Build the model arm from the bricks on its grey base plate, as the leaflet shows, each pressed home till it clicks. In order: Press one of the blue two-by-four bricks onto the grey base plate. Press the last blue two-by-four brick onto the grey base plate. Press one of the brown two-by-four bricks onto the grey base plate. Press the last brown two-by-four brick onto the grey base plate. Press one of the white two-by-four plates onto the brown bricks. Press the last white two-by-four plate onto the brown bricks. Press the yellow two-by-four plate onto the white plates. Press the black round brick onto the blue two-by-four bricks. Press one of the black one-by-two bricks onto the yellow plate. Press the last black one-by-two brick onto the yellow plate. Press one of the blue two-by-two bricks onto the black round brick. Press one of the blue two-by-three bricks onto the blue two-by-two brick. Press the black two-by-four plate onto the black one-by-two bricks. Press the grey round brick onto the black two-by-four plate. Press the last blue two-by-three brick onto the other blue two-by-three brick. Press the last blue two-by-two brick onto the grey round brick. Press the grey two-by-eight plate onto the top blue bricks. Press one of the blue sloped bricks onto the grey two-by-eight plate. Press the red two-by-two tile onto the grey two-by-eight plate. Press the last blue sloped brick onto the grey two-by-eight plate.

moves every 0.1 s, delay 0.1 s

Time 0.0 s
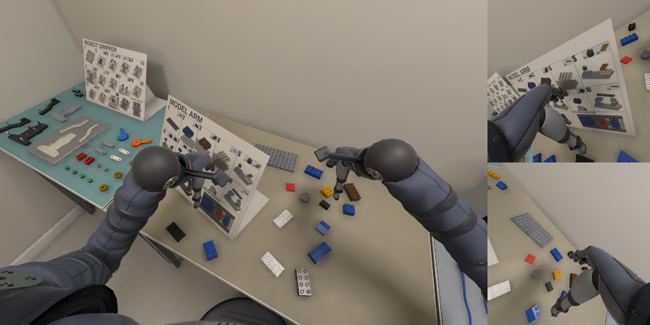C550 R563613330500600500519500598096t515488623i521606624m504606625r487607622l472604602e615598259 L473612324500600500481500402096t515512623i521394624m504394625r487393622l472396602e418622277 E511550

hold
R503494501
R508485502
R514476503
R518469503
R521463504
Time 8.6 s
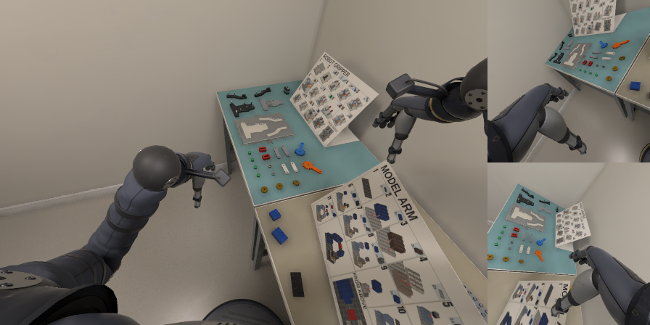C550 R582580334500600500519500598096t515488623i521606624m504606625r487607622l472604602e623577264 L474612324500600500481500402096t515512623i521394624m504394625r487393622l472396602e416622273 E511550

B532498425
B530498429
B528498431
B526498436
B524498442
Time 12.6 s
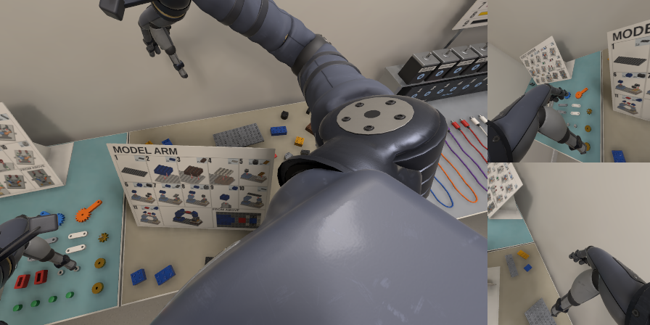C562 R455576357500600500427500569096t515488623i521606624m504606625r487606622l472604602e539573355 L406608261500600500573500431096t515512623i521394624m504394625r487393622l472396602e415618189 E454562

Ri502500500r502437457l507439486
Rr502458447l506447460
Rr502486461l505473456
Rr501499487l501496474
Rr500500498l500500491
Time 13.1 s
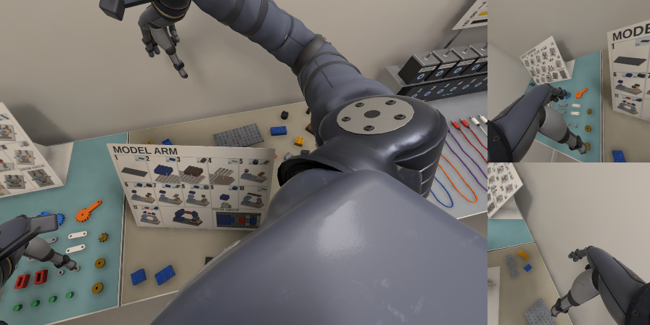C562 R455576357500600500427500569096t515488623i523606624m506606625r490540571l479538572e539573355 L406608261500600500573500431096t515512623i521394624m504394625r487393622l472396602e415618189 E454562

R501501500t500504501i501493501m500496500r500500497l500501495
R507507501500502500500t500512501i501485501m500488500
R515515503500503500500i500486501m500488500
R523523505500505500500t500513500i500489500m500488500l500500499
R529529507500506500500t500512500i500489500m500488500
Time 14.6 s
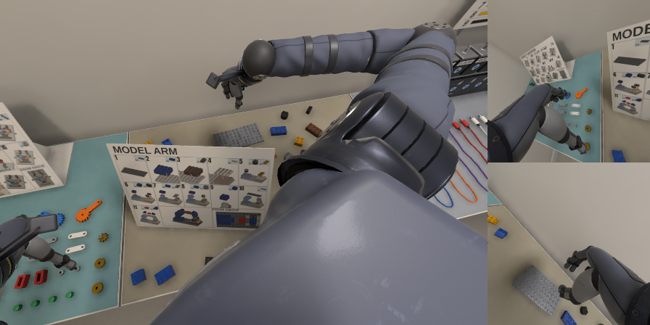C562 R495617366500600500454500589038t515521624i524575625m507575625r490541566l479539559e587557341 L406608261500600500573500431096t515512623i521394624m504394625r487393622l472396602e415618189 E454562

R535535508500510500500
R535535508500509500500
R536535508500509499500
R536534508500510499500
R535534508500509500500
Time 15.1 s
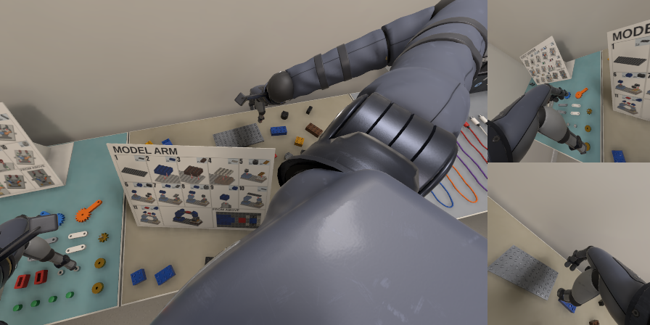C562 R514637371500600500471500596046t515517625i524578625m507577625r490540566l478539560e589545339 L406608261500600500573500431096t515512623i521394624m504394625r487393622l472396602e415618189 E454562

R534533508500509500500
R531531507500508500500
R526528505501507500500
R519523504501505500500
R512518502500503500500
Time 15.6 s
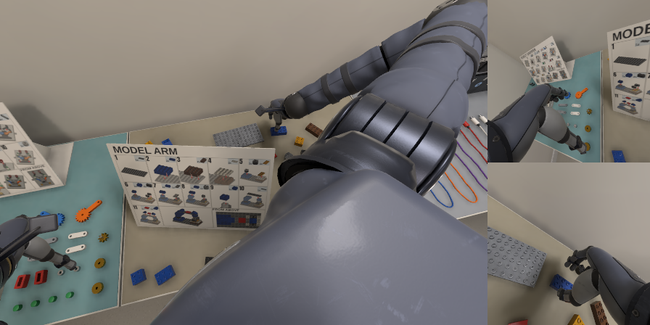C562 R531654375500600500486500599046t515517625i524578625m507577625r490540566l478539560e590548339 L406608261500600500573500431096t515512623i521394624m504394625r487393622l472396602e415618189 E454562

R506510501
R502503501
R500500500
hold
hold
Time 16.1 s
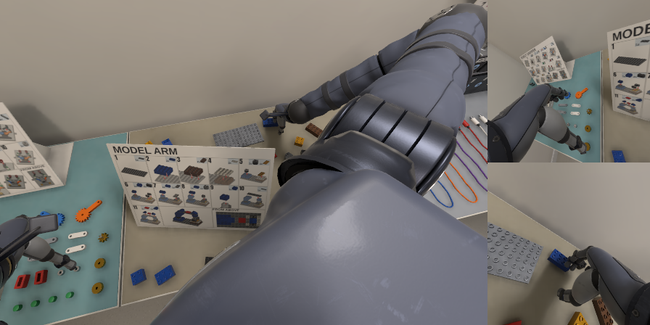C562 R535660376500600500489500599046t515517625i524578625m507577625r490540566l478539560e590551338 L406608261500600500573500431096t515512623i521394624m504394625r487393622l472396602e415618189 E454562

hold
R494500510500503499500
R488499521500506499500
R483496528500505500500
R480494530500504500500
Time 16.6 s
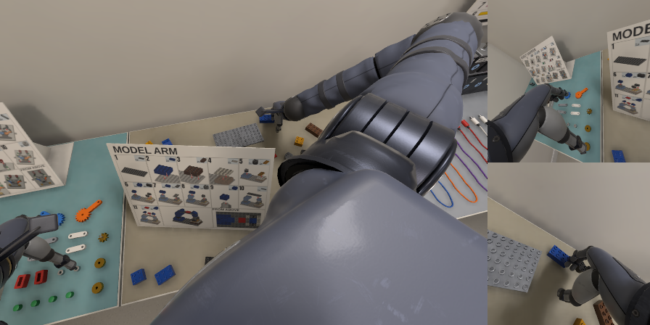C562 R532659380500600500493500600046t515517625i524578625m507577625r490540566l478539560e590556338 L406608261500600500573500431096t515512623i521394624m504394625r487393622l472396602e415618189 E454562

R482499524
R487504516
R494504508
hold
R500500500
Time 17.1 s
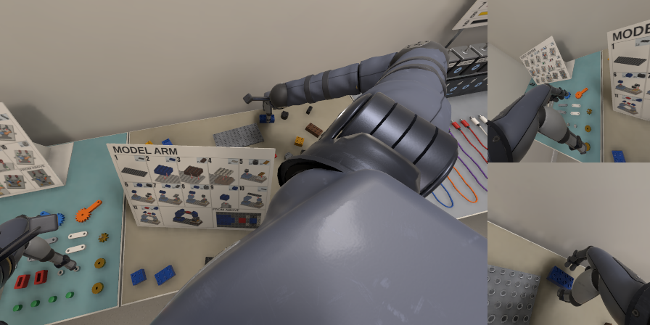C562 R525660391501600499497501600046t515517625i524578625m507577625r490540566l478539560e587567338 L406608261500600500573500431096t515512623i521394624m504394625r487393622l472396602e415618189 E454562

hold
hold
R499501502
R498504503
R498507503501501501500
R498510502
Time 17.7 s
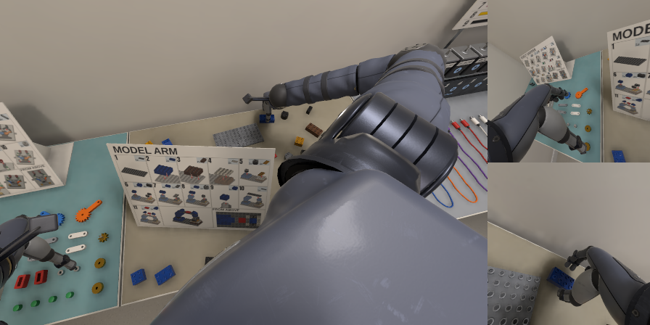C562 R524660392500600500497500600046t515517625i524578625m507577625r490540566l478539560e586568338 L406608261500600500573500431096t515512623i521394624m504394625r487393622l472396602e415618189 E454562

R499512501500500500500
R500512501e496506501
R500510500e496505501
R500506500
hold
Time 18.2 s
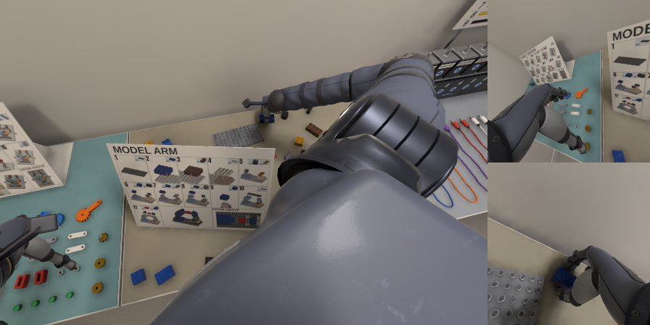C562 R524666393500600500497500600046t515517625i524578625m507577625r490540566l478539560e584573338 L406608261500600500573500431096t515512623i521394624m504394625r487393622l472396602e415618189 E454562

hold
Rt500506500i500496500m500496500
Rt500507500i500495500m500495500
Ri500495500
R500500500t500505500i500495500m500495500
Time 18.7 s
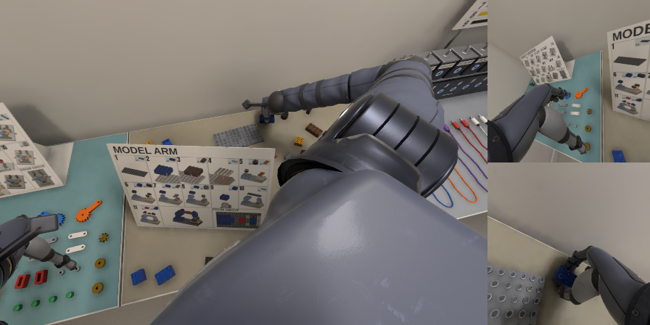C562 R524667392500600500497500600036t515522625i524574625m507573625r490540566l478539560e584573338 L406608261500600500573500431096t515512623i521394624m504394625r487393622l472396602e415618189 E454562

Rt500504500i500495500m500495500
Rt500504500i500495500m500495500
Rt500500499i500495500m500495500
Rt500505498i500498499m499498499
Rt501515496i499494498m499495498r500500498l501500498
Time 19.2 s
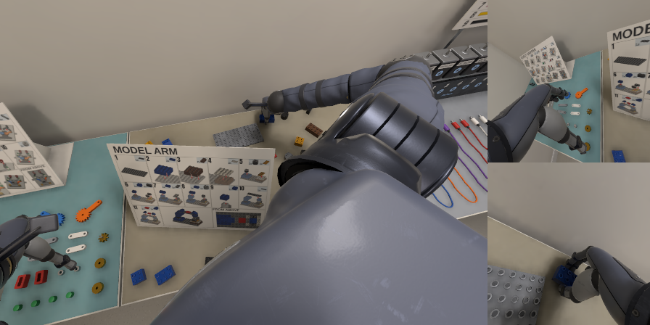C562 R524667393500600500497500600029t515524624i524568626m507568625r490540566l478539560e584573338 L406608261500600500573500431096t515512623i521394624m504394625r487393622l472396602e415618189 E454562

Rt502525493i499491497m499492496r500500497
Rt503525493i499489497m500490496l501500497
Rr500500497
Rt502523493i498488497r500500497l501500497
Rr500500497
